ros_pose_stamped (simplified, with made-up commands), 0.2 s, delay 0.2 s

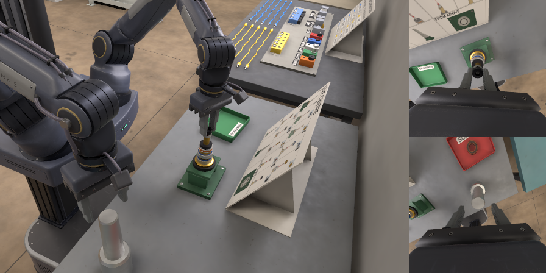R 430 -356 242, 0 0 -100, -39 -92 0, 64. L 498 3 202, 0 0 -100, -41 -91 0, 24. Base. Camera 715 -659 747, -25 73 -64, 92 38 8
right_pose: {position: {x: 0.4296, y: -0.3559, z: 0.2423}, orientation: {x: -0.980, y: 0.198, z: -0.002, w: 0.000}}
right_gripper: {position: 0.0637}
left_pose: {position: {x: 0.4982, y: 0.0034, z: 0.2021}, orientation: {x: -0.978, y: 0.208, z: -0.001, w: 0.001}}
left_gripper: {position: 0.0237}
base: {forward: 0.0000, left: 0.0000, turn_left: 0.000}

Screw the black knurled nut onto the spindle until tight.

right_pose: {position: {x: 0.4296, y: -0.3556, z: 0.2424}, orientation: {x: -0.980, y: 0.198, z: -0.002, w: 0.000}}
left_pose: {position: {x: 0.4981, y: 0.0042, z: 0.2025}, orientation: {x: -0.971, y: 0.240, z: 0.000, w: 0.001}}
left_gripper: {position: 0.0347}
base: {forward: 0.0000, left: 0.0001, turn_left: 0.000}
